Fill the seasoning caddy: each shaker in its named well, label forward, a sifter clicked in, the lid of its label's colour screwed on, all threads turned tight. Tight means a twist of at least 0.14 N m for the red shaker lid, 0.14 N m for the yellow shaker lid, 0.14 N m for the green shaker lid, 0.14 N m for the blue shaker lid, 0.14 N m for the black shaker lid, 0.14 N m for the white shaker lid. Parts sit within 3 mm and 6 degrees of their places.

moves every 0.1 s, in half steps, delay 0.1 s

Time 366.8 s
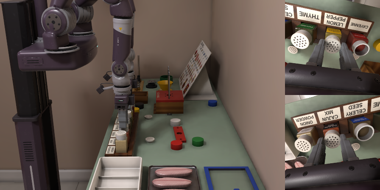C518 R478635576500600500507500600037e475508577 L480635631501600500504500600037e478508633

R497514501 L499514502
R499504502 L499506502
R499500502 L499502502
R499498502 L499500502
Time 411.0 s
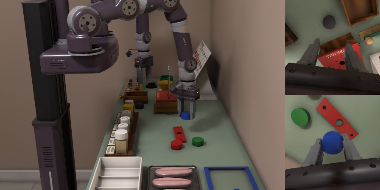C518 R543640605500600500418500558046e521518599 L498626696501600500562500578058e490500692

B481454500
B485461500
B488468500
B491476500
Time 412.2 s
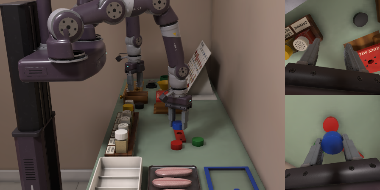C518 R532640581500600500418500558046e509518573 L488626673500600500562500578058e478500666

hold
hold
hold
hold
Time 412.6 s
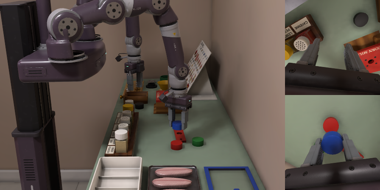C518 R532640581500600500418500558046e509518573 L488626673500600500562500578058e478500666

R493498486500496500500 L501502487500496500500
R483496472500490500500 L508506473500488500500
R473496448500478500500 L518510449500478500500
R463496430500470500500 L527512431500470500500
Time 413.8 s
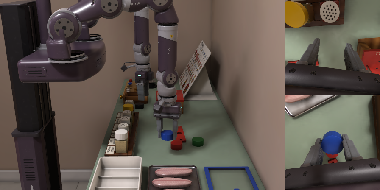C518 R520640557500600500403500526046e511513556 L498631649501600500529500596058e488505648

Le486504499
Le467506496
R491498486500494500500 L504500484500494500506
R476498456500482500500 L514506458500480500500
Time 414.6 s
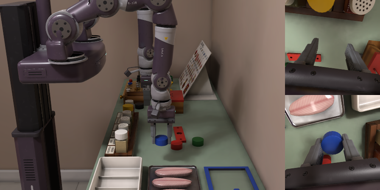C518 R513639543500600501400500505046e511513545 L504634635500600500508500600064e492507638

R438498381498450499500 L553522383498446499500
R436498384498452499500 L551524382498446499500
R443496400498456499500 L552524381498446499500
R454496421497464501500 L551526382498448499500
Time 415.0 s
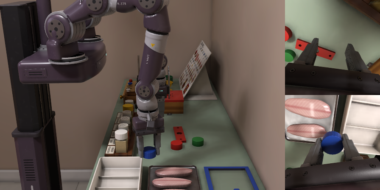C518 R500639518501600501405501470046e506512519 L515639612500600501470499596064e505512617

R469496447497476501500e377502501 L555528378498444499500e423572461
R482498469497486501500 L556532380500444500500
L551528398505452504500e397608498
R484490498 L546528415509458504500e396622506
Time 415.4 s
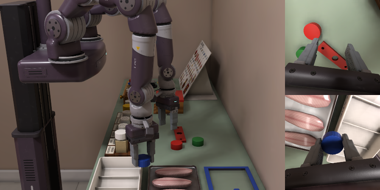C518 R497638508501600500410501456046e493513511 L524643589501600495440504580064e508519602

L547532426506466496500e398624520
L529514453500480494500e410590537
L505506487e421568548
L497500501e423556553
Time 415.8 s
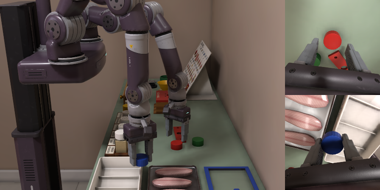C518 R495639507500600500410500456046e487512513 L530650577499600501425498566064e504531595

Le425552554
Le425554554
Le423554553
Le423554553
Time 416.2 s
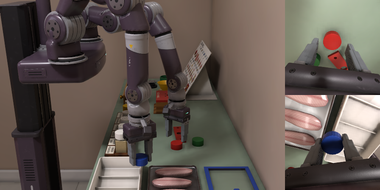C518 R495639508500600500410500456046e487512513 L530650578500600501425499566064e504531594

Le423554553
Le423554553
Le423554553
R497498503 Le423554553
R498498506 Le423554553
Le423554553
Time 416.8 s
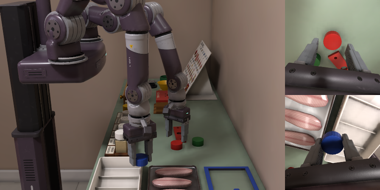C518 R495639508500600500410500456046e487512513 L530650577500600501425499566064e504531594

Le423554553
R497498501 Le423554553
Le423554553
Le423554553
Le423554553
Re509500495
Re509500495
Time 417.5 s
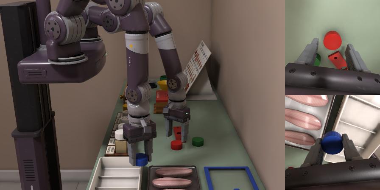C518 R495639508500600500410500456046e487512513 L530650577500600501425499566064e504531594

L499498502500500500500
L499510502
L497524501498500499500
L497534501498500499500
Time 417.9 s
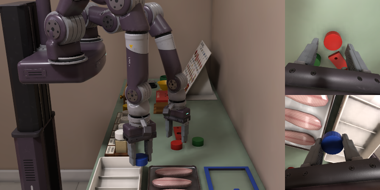C518 R495639508500600500410500456046e487512513 L530652577500600500425500566064e504531594

L497538501
L499532502
L497520501500500500476
L497508501
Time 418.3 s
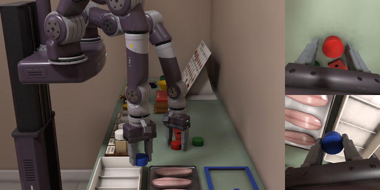C518 R495639508500600500410500456046e487512513 L530659577500600500425500566064e504539594

hold
hold
L499498504
hold
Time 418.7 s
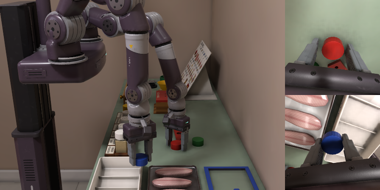C518 R495639508500600500410500456046e487512513 L530660577500600500425500566052e504540594

L499498502
hold
L499498502500500500492
hold
hold
L497498501
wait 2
L498498506
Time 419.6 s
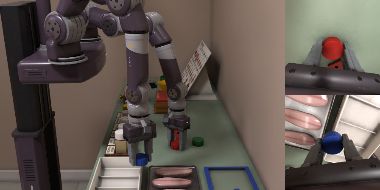C518 R495639508500600500410500456046e487512513 L530660577500600500425500566046e504540594

hold
hold
hold
R495490513500494500500 L497474503498498499490
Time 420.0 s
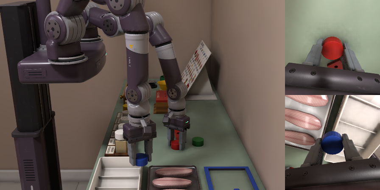C518 R495639508500600500410500456046e487512513 L530660578500600500425500566046e505540595

R492484527500486500500 L492450510498494499500
R486478551500472500500e489480543 L481434527500480500500
R482474572500462500500e481478565 L466430547502462501500e503456503
R475472596500450500500e473476584 L449430570502442501500e504412523
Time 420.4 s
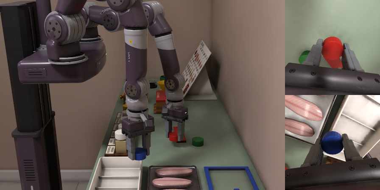C518 R493636515500600500418500443046e486510518 L528650581501600499419501559045e505530595

R468472612500440500500 L433434592500426500500
R468472619500436500500e476474598 L424440605500414500500
R466478620500436500500 L419454612502406501500
R467478616500436500500 L416458613501404503500
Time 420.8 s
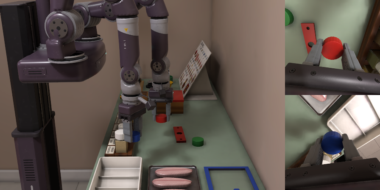C518 R488630539500600500448500415046e477505538 L514637600501600500400501508045e506512602

R467482616500436500500 L416462613499406502500
R467486616500434500500 L416466613502404501500e521478582
R467490616500434500500e513484602 L419470612502404501500e522492592
R466492618502436501500 L417476611502406501500
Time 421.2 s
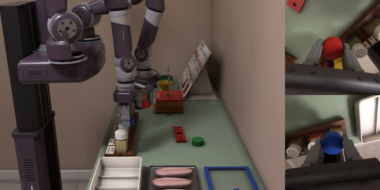C518 R483626563501600499492499400046e469501556 L498630623501600499418500443045e510505617

R469494617502438501500 L418480609501408503500
R471496600502444501500 L427484598501418503500
R475498585502452501500 L438486581502430501500
R481498559502468501500 L455488555502450501500
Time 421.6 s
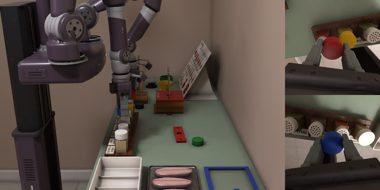C518 R477625586500600500534499406046e468499575 L482626644501600499466499406045e513506644

R488498536502480501500 L470492531502470501500
R494498515 L487494512502486501500
Re520494531 Le467482498
Re522494530 Le453476488
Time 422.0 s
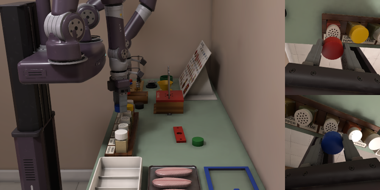C518 R475624593500600500546500411046e466499583 L477624650501600499485500401045e509507659

Re520494525 L496500499
R496498499
Re517496522
Re517496522
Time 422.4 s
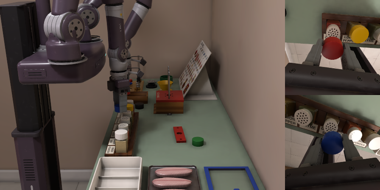C518 R475624593500600500546500411046e467499583 L477624650501600500485500401045e503504658

Re513498516
Re508498512
Re508498512
Re508498512
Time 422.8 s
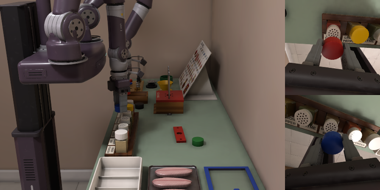C518 R475624593500600500546500411046e468499585 L477625650500600500485500401045e503504658

R499500497e508498507
R500500496e509498506 L499498497
Re507500505
hold
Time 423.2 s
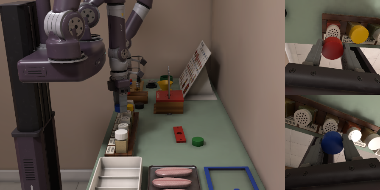C518 R475625593500600500546500411046e469498586 L477625650500600500485500401045e504504658

hold
R510508506 L510508496
R520518514 L522518494
R520526514 L521526495
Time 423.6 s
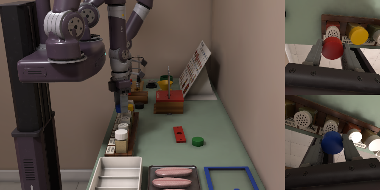C518 R477626594500600500546500411046e469499586 L479626650501600500485500401045e504504657

R510530508e518528520 L512530498
R502528501e516526519 L503528499
R498522499 L499522497
R498518499 L497518497
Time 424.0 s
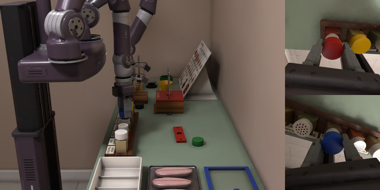C518 R479632596500600500546500411046e473505589 L481632650500600499485500401045e507510656

R496516499 L497514497
R497510497 L498508499
hold
hold
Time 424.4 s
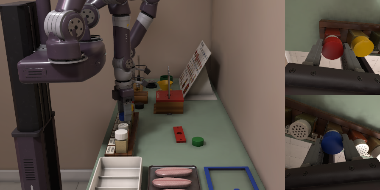C518 R479635596500600500546500411046e473509590 L481635650500600500485500401045e508514656

R499498497500498500500
hold
hold
R496504499500500500507 L499504497500500500507
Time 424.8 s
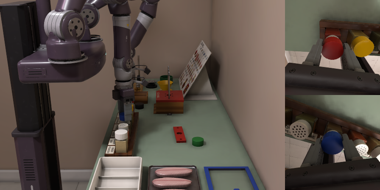C518 R479635596500600500546500411046e473509589 L481635650501600500485500401045e508514656

R496510499 L499510497
R498512499 L499510497
R500508500500506500500 L498508499500504500500
R499504497500528500500e494506493 L498504499500526500500e503506503
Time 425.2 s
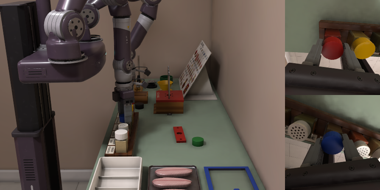C518 R479637596500600500546500411046e474510590 L482637650500600499485499401046e508516656

R497502497501556498500e499504497 L497500497500556500500
R497502497501586498500e510502513 L497500497501586498500e501504496
R499502497500606500500e512500513 L497502497500606500500
R498502499499612502500e507502505 L499502497500612500500
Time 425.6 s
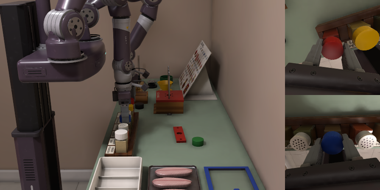C518 R479637596501600500501500400046e473511590 L481637649501600500442500419046e509517656

R498502499500614500500e502502501 L497500497500614500500
R499502497500616500500e502502501 L497500497500616500500
R499502497500616500500 L498500499498614499500
R498502499500616500500 L498500499498614499500
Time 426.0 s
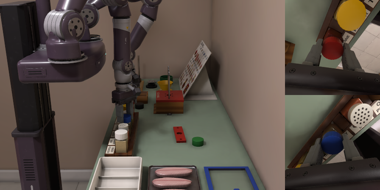C518 R479637596500600500427500431046e474511590 L481637649500600500401500488046e509517655

R498502499500616500500 L498500499498614499500
R500502500500616500500 L499500497500616500500
R500500500500614500500 L499500497498616499500
R500500500500614500500 L498500499498616499500
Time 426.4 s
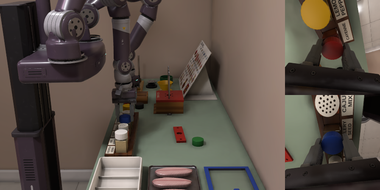C518 R479637596500600500400500508046e473511589 L481637649500600501424500565046e508517655

R501500498500616500500 L498500499498616499500
R501500498500616500500 L501500498498614499500
R501500498501614498500 L501500498498614499500
R501500498499614497500 L499500497498616499500
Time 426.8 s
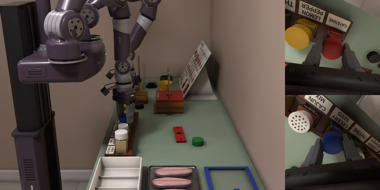C518 R479637596500600500439500579046e473511589 L481637650500600500497500600046e508517656

R501500498499614497500 L499500497500614500500
R501500498501616498500 L499500497500616500500
R499500497501614498500 L499500497499616502500e504502506
R499500497501614498500 L499500497497614501500
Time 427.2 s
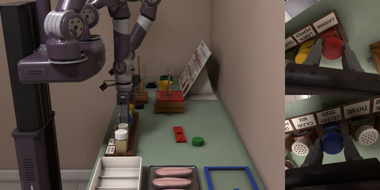C518 R479638596500600500518500598046e473511589 L481637650501600500572499569046e508517656

R499500497499614497500 L499500497497614501500
R499500497498614499500 L499500497498616499500
R499500497498614499500 L499500497500616500500
R499500497499614497500 L499500497500616500500
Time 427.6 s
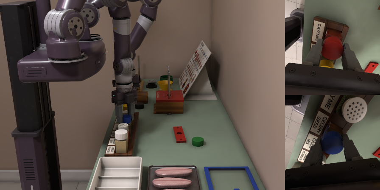C518 R479638596499600500585500553046e473511589 L481638650501600500600499494046e508517656

R499500497499610497500 L499500497500612500500
R499500497499596497500 L497500497500596500500
R499500497498576499500 L497500497500576500500
R499500497500542500500 L497500497500544500500
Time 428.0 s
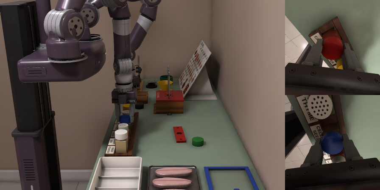C518 R479638596500600500598500481046e473512589 L482638650501600500569499428046e508517656

hold
hold
hold
R499500497498500499512 L498500499499500502512
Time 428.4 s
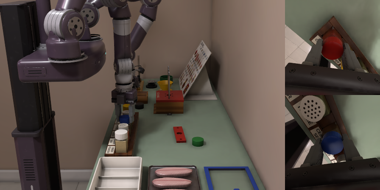C518 R479638596500600501595501469046e473512589 L481638650501600500559500419046e508517656

hold
hold
L499498497
R496498499500484500500 L499498497500484500500
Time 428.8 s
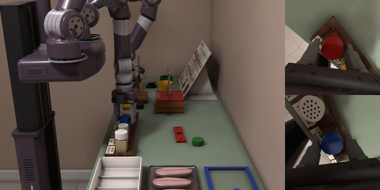C518 R479638596500600500595500469058e473512589 L481638650500600500559500419058e508517656

R496498499502460501500 L499498497500456500500
R498498499502430501500 L496498499500424500500
R498498499502406501500 L496498499502398501500
R498498499500392500500 L497498497502384501500
